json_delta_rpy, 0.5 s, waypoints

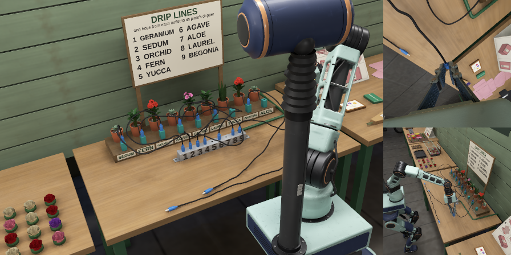R 509 -381 190, 12 -36 -93, 92 -32 24, 12. Base. Camera -688 583 984, 81 -28 -52, -37 -93 -8

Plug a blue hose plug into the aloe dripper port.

{"arm": {"position": {"x": 96.5, "y": 22.1, "z": 33.4}, "rotation": {"roll": 26.1, "pitch": -12.3, "yaw": -20.6}, "grip": 0.00}}
